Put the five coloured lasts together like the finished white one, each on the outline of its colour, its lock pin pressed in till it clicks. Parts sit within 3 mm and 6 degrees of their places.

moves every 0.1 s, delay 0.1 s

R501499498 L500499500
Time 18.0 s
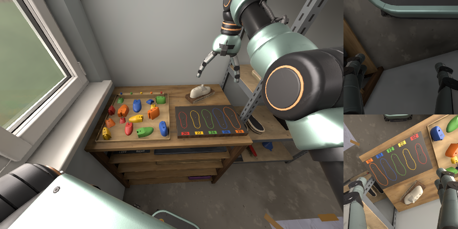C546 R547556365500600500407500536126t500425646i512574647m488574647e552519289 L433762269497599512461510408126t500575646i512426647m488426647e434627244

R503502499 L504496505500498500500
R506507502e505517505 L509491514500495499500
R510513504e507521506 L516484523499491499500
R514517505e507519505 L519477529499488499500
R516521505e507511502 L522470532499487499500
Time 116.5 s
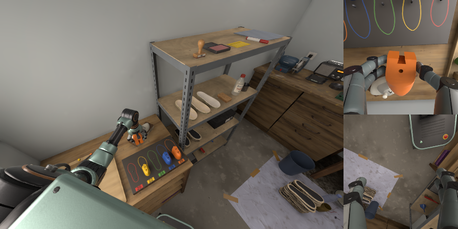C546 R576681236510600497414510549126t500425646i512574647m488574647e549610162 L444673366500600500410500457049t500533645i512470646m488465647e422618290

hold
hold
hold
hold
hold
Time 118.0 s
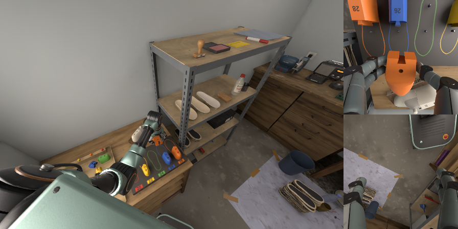C546 R576681236510600497414510549126t500425646i512574647m488574647e549610162 L483677365499600501413500451049t500533645i512470646m488465647e456621290

L551505498501497500500
L539506498501498500500
L527506499
L515504499
hold
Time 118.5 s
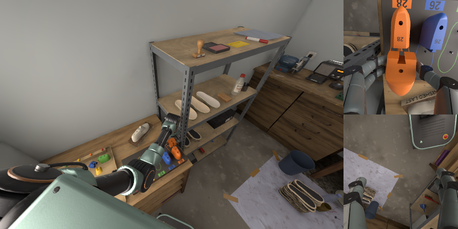C546 R576681236509600497414510549126t500425646i512574647m488574647e549610162 L502680365498600502414499448049t500533645i512470646m488465647e469617291

hold
hold
L499499499
hold
L500501499501500500500
L500502500
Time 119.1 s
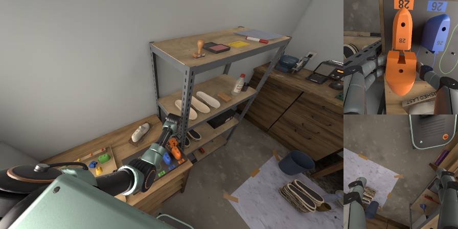C546 R576681236509600497414510549126t500425646i512574647m488574647e549610162 L502680365498600502414500448049t500533645i512470646m488465647e470617291

L499504499501500499500
L499503499
L499503498
L501502499
L501503499
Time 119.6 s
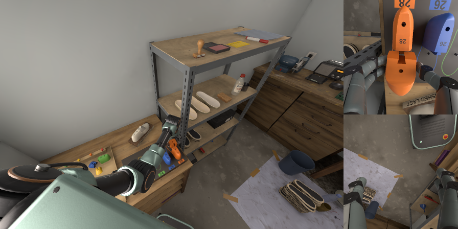C546 R576681236509600497414510549126t500425646i512574647m488574647e549610162 L502683365499600503414501448049t500533645i512470646m488465647e470617291

L500503499
L499504499
L499505499
L499504499
L500504499
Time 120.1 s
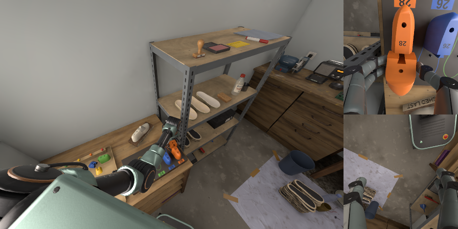C546 R576681236509600497414510549126t500425646i512574647m488574647e549610162 L503686365499600503414501448049t500533645i512470646m488465647e470617291

L500504499
L500504499
L499504499
L499505499t500473492m500523494
L499505499
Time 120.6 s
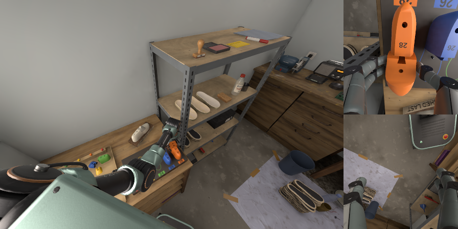C546 R576681236509600497414510549126t500425646i512574647m488574647e549610162 L503689365499600503414501448049t500533645i512470646m488465647e470617292

L500504499
L500504499
L500504499
L500504499
L499505499
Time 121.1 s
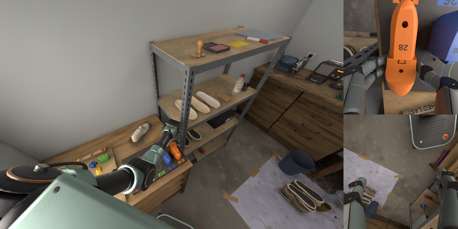C546 R576681236509600497414510549126t500425646i512574647m488574647e549610162 L503691365499600503414501448049t500534645i512470646m488466647e470617292

L499505499
L500504499
L500504499
L500504499
L500506499500499500500
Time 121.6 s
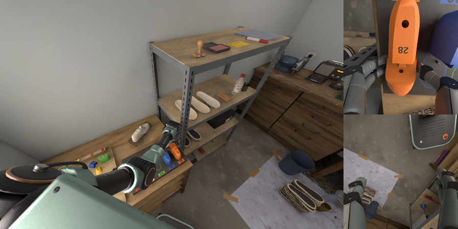C546 R576681236510600497414510549126t500425646i512574647m488574647e549610163 L503694365499600503414501448049t500534645i512470646m488466647e470616294

L500499500500500500500
hold
hold
hold
hold
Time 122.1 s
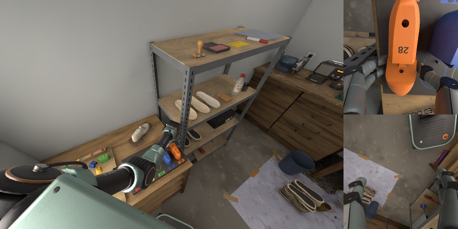C546 R576681236509600497414510549126t500425646i512574647m488574647e549610163 L503694365499600503414500448049t500534645i512471646m488466647e470616293

hold
hold
L500501500
L500503499
L500504499
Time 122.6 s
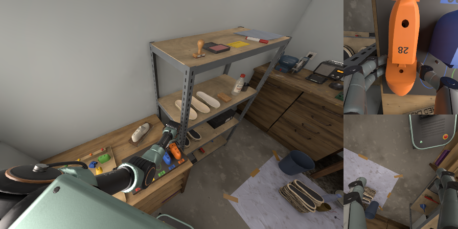C546 R576681237510600497414510549126t500425646i512574647m488574647e549610163 L503694365499600503414501448049t500534645i512471646m488466647e470616294

L500506499
L500506500
L500503500
L500502499
hold
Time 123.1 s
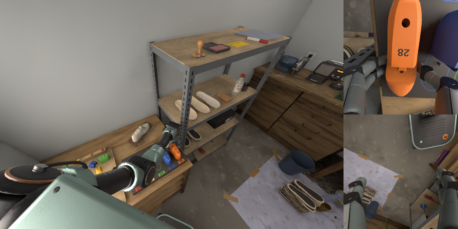C546 R577681237510600497414510549126t500425646i512574647m488574647e549610163 L503696365499600503414501448049t500534645i512471646m488466646e470615295

hold
Lt500475493i500519495m500521495
L500501500t500488498i500509499m500509499
L500500500t500501500i500499500m500499500
L500499500t500501500i500498500m500498500
L500498499t500502500i500497500m500497500
L500495499t500503500i500496500m500496500
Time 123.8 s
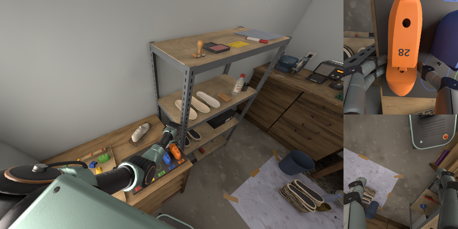C546 R576681237509600497414510549126t500425646i512574647m488574647e549610163 L503696365499600503414501448053t500537645i512469646m488464647e470615294

L499490499t500506500i500490500m500494500
L498484499t500506500m500496500
L492478498t500503500
L483473498
L466475497
